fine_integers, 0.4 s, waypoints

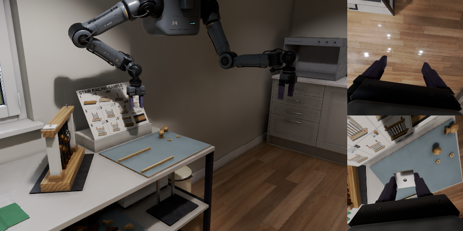R -43 -245 244, 0 0 -100, 20 98 0, 47. L 550 331 326, 0 0 -100, 0 100 0, 94. Camera 1301 -1176 698, -71 64 -30, 67 74 0
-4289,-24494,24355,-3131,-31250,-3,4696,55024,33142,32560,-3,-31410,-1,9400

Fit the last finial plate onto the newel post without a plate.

-7899,-37761,30669,-5533,-30921,-17,3646,55044,33120,32568,-3,-31417,-1,9400
